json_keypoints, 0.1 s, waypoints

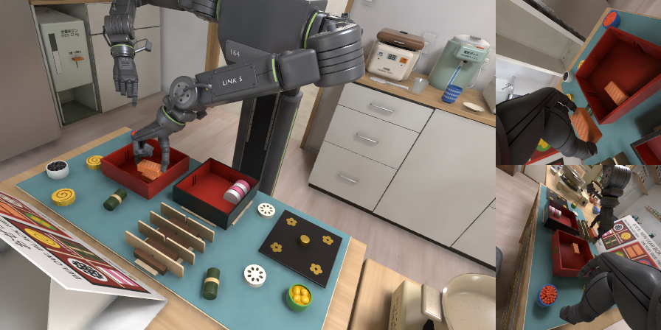R 351 -267 871, 0 0 -100, 60 80 0, 35, tips 13 7 104, 13 73 105, 5 37 62, -8 34 56, -18 33 50. L 527 -25 844, 30 20 -93, -21 97 14, 36, tips 13 -6 105, 12 -72 105, 5 -37 58, -8 -34 52, -18 -34 47. Base. Camera 927 381 1281, -75 -31 -59, -48 86 17
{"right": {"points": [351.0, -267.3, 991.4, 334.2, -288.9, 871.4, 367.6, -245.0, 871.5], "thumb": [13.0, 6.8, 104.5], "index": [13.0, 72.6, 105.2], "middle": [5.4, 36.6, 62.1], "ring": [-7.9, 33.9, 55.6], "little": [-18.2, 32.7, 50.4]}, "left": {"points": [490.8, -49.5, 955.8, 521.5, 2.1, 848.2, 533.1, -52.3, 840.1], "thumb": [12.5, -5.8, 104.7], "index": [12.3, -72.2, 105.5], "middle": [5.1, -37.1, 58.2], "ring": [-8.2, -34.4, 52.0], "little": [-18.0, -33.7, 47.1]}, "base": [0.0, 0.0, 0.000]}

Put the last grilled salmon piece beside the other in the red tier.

{"right": {"points": [351.1, -267.2, 991.6, 334.5, -288.8, 871.5, 367.5, -244.3, 871.7], "thumb": [13.0, 6.7, 104.5], "index": [13.1, 72.7, 105.2], "middle": [5.5, 36.7, 61.5], "ring": [-7.9, 33.9, 55.3], "little": [-18.1, 32.7, 50.5]}, "left": {"points": [472.0, -97.7, 920.9, 510.2, -59.3, 811.8, 513.1, -100.2, 806.3], "thumb": [12.5, -8.5, 104.7], "index": [12.2, -70.2, 105.6], "middle": [5.1, -37.1, 58.6], "ring": [-8.3, -34.5, 51.8], "little": [-17.8, -33.8, 47.2]}, "base": [0.0, -0.2, -0.001]}
